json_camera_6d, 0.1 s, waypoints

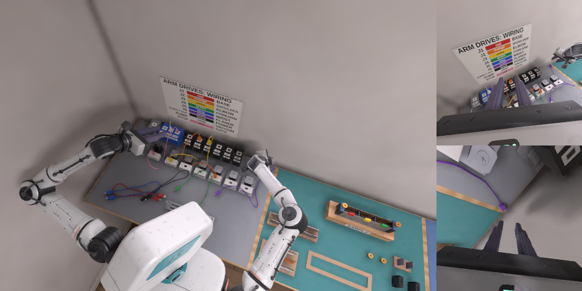R 283 93 1289, 46 5 89, -18 -97 15, 32. L -240 -57 1001, 54 -25 81, 75 58 -32, 27. Base. Camera 1274, 3 -51 -86
{"right": {"position": [0.283, 0.093, 1.289], "rotation": [-0.873, 0.223, 0.433, -0.175, -0.973, 0.148], "gripper": 0.032}, "left": {"position": [-0.240, -0.057, 1.001], "rotation": [0.395, -0.773, -0.497, 0.747, 0.585, -0.317], "gripper": 0.027}, "base": [0.000, 0.000, 0.000]}

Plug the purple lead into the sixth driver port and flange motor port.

{"right": {"position": [0.296, 0.097, 1.316], "rotation": [-0.800, 0.480, 0.360, -0.397, -0.874, 0.281], "gripper": 0.032}, "left": {"position": [-0.239, -0.057, 1.001], "rotation": [0.387, -0.772, -0.504, 0.747, 0.583, -0.319], "gripper": 0.027}, "base": [0.000, 0.000, 0.000]}
